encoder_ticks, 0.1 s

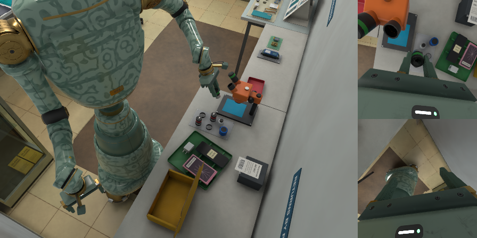R joints 6 -2 13 98 133 126 122, 365 -303 132, 0 0 -100, 0 -100 0, 110. L joints -31 46 3 125 39 -79 77, 298 417 191, 41 20 -89, 44 -90 1, 29. Torso joints 441. Base. Camera 813 -228 1093, -45 37 -81, 62 79 1
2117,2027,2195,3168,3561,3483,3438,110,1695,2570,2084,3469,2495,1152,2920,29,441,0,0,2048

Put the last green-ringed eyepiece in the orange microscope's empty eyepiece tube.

2117,2027,2194,3169,3561,3483,3438,110,1540,2552,2203,3531,2370,1274,2906,0,441,0,0,2048
